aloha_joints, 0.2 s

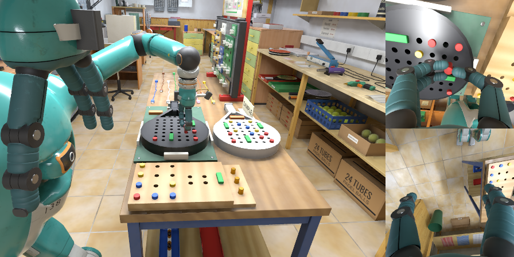R joints 21 139 41 98 -37 105 133, 353 -262 310, 0 0 -100, 0 100 0, 126, tips 0 -75 146, 12 74 147, -12 74 147. L joints 127 89 -89 117 -72 87 -24, 447 270 78, 0 0 -100, 21 -98 0, 6, tips 0 12 129, 12 -10 131, -12 -11 131. Torso joints 383. Base. Camera 485 -477 445, -2 90 -44, 100 4 4
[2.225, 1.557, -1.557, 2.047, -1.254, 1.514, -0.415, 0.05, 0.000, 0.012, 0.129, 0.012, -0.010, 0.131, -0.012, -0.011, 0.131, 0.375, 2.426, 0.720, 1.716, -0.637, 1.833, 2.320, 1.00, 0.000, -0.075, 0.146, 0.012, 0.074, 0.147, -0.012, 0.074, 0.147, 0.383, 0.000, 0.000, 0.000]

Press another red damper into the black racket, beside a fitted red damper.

[2.195, 1.579, -1.566, 2.036, -1.276, 1.496, -0.412, 0.00, 0.000, 0.007, 0.127, 0.012, -0.004, 0.128, -0.012, -0.004, 0.127, 0.375, 2.426, 0.719, 1.716, -0.638, 1.833, 2.320, 1.00, 0.000, -0.075, 0.146, 0.012, 0.074, 0.147, -0.012, 0.074, 0.147, 0.383, 0.000, 0.000, 0.000]
